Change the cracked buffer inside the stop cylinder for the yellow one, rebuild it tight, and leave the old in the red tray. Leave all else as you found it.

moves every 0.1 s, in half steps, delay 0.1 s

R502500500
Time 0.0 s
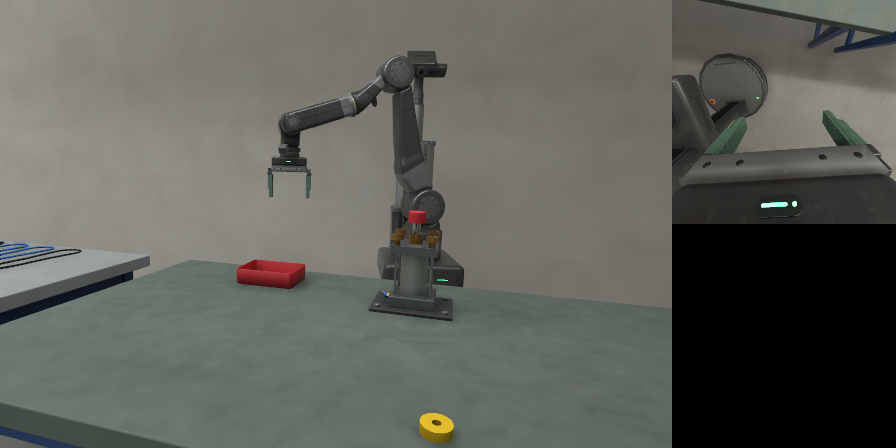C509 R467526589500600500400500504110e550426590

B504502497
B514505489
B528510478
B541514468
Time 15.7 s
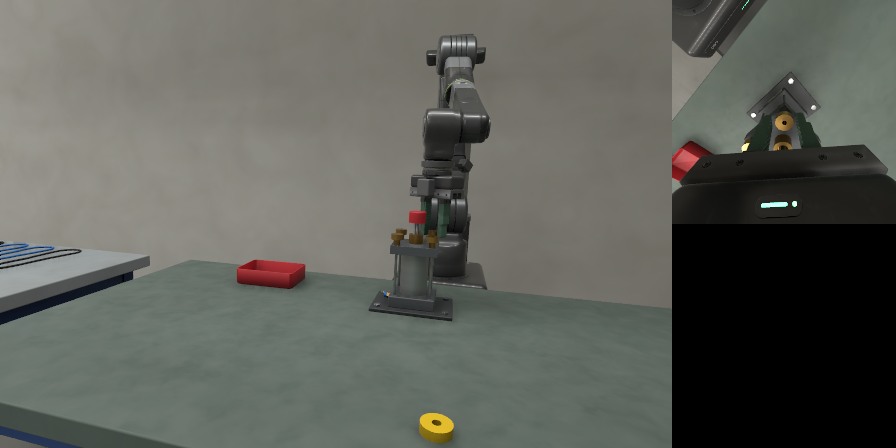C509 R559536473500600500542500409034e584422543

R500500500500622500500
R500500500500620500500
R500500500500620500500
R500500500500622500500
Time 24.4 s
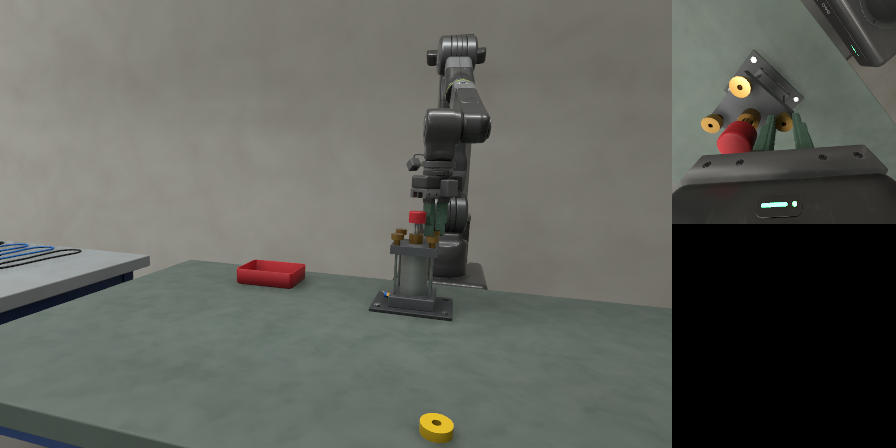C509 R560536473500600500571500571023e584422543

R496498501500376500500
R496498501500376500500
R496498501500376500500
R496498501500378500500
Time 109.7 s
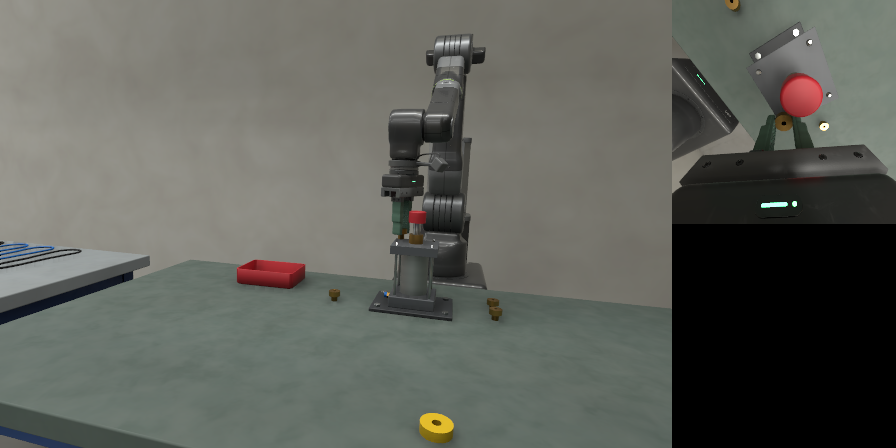C509 R542536478500600500467500406023e582423541

R504498501500378500500
R504498501500378500500
R504498501500378500500
R504498501500384500510
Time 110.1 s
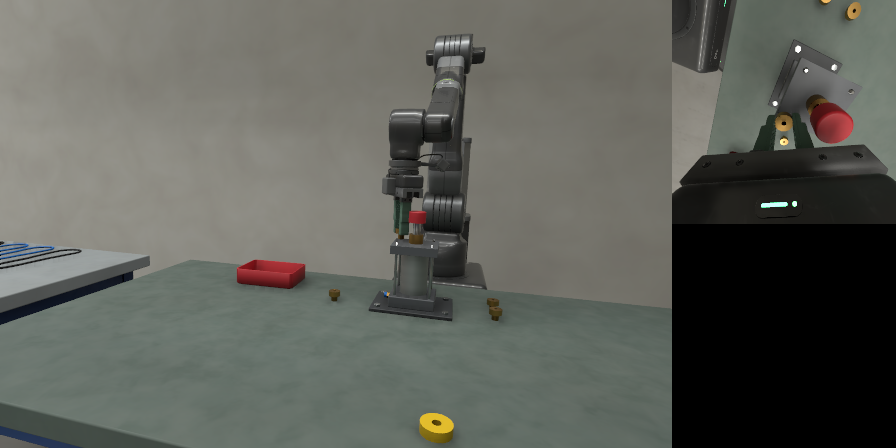C509 R542536478500600500543500410023e582423541

R504498501500424500507
R503498504500478500500
R505498503500542500500
R505498503500592500500
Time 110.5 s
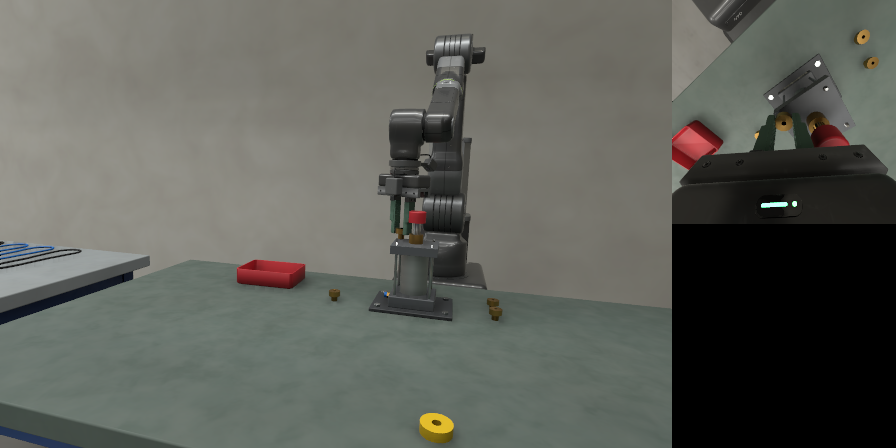C509 R542536478500600500559500419030e582423541

R502498502500616500500
R500500500500622500500
R500500500500622500500
R500500500500620500500
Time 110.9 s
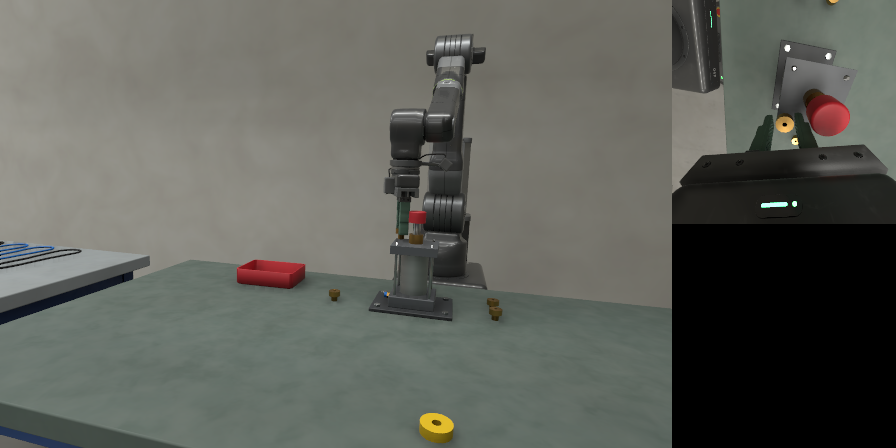C509 R543536478500600500476500403030e582423541

R500500500500620500500
R500500500500622500500
R500500500500622500500
R500500502500620500500
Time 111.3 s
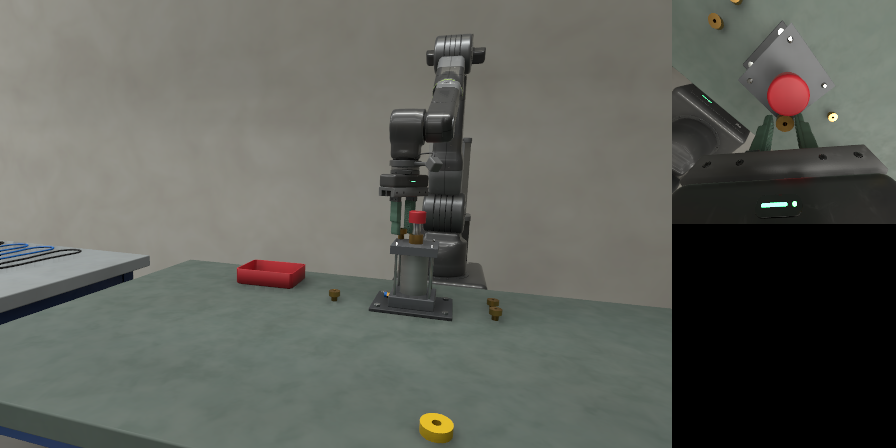C509 R543536478500600500409500458030e582423541

R500500502500620500500
R500500500500620500500
R500500500500622500500
R500500500500622500500
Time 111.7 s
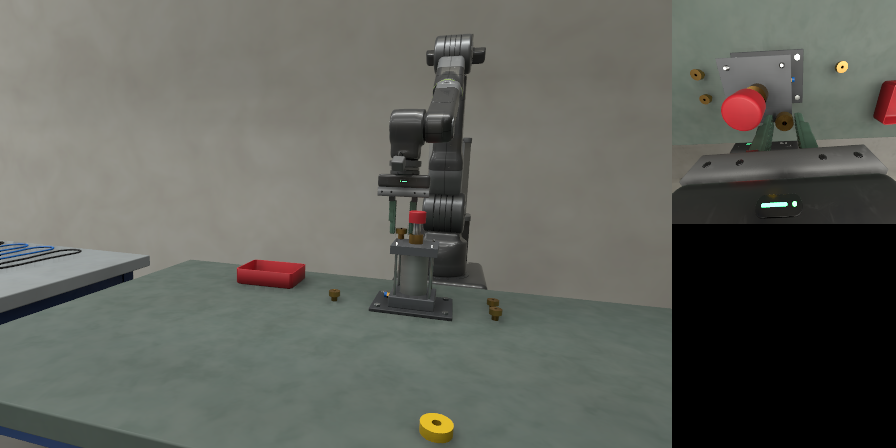C509 R543536478500600500411500545030e582423541

R500500500500620500500
R500500500500620500500
R502500502500620500500
R502500502500622500500
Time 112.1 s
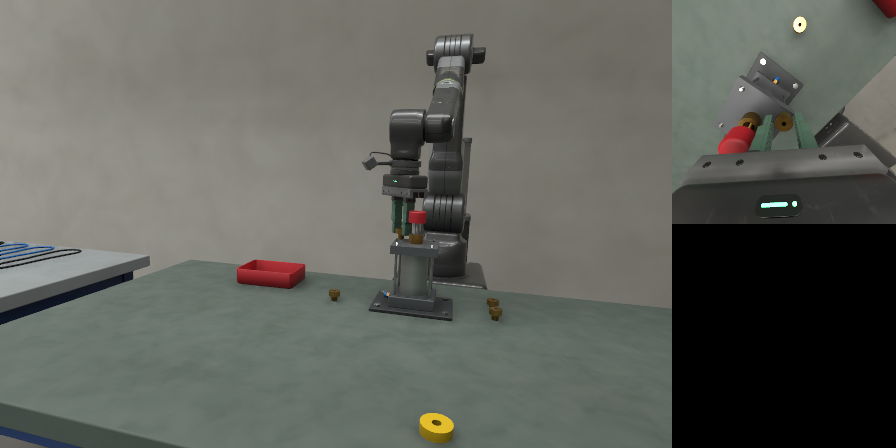C509 R543536478500600500479500598030e582423541

R500498500500622500500
R500498500500620500500
R500500500500620500500
R500500502500620500500
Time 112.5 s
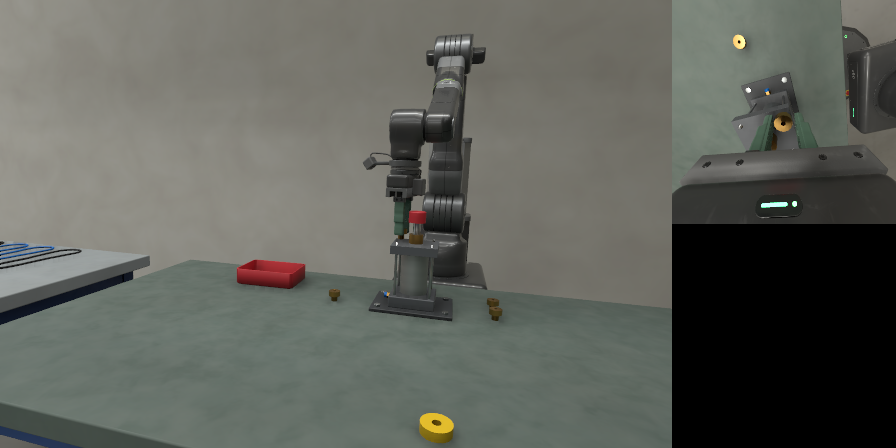C509 R543536478500600500563499578030e582423541

R500500500500622500500
R500500500500614500470
R500500500500572502500
R500500502500528502500
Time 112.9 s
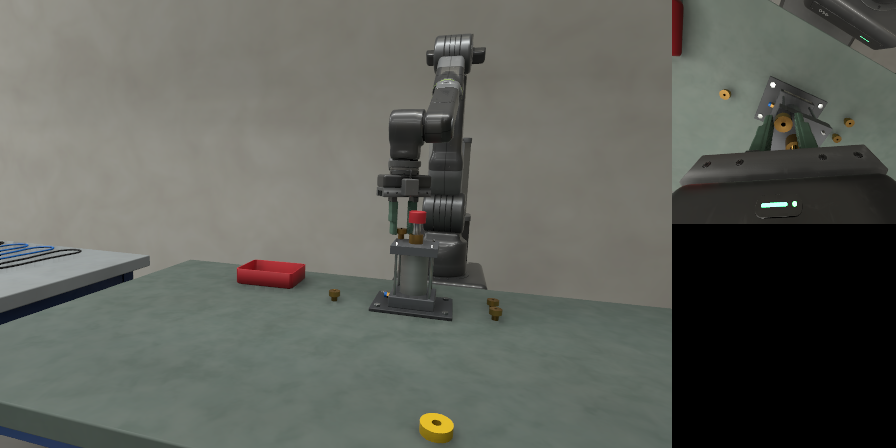C509 R542536478500600501599500514030e582423541

hold
hold
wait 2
R502500502500450500500
R502498502500400500500
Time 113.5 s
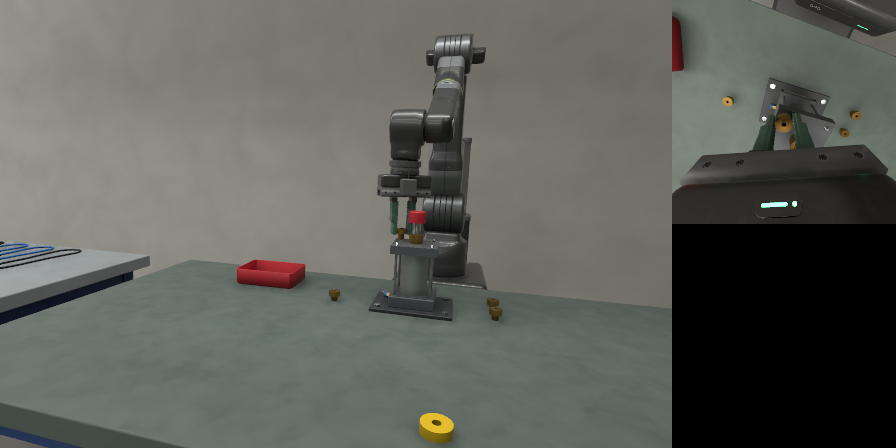C509 R542536478500600500599500515024e582423541

R502498502500380498500
R502498502500378500500
R502498502500378500500
R502498502500378500500
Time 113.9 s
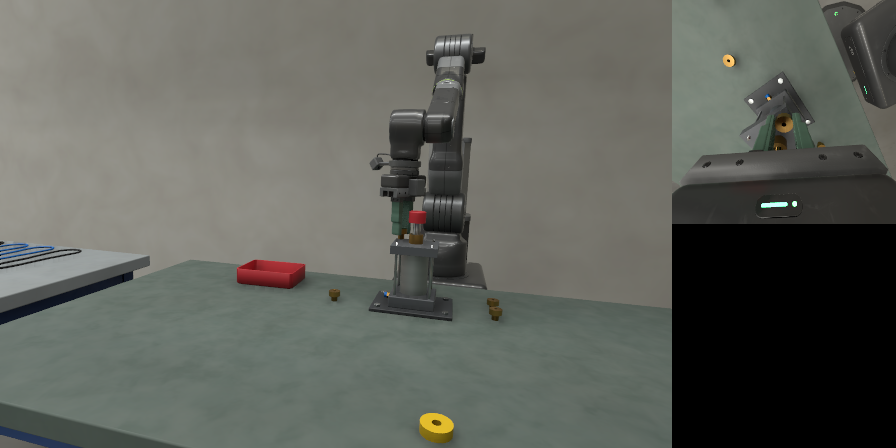C509 R542536478500600500543500590024e582423541

R504498501500376500500
R504498501500376500500
R504498501500378500500
R502498502502378500500
